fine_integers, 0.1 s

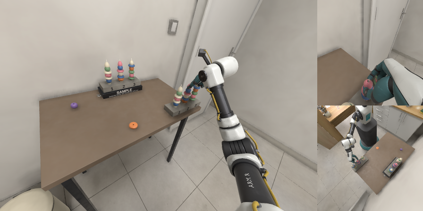R 589 -540 157, 45 26 -86, 50 -87 0, 11, tips 15 29 124, 16 65 125, 6 45 62, -10 43 56, -22 42 51. Base. Head -32 24. Camera 206 -54 431, 64 -49 -60, -51 -85 14
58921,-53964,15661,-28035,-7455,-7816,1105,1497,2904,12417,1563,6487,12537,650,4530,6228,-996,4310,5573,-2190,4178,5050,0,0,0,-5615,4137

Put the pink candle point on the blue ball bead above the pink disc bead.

58913,-53960,15684,-28035,-7454,-7817,0,1597,2903,12417,1563,6387,12537,651,4451,6282,-1008,4333,5561,-2153,4180,5042,7,-6,-2,-5632,4148
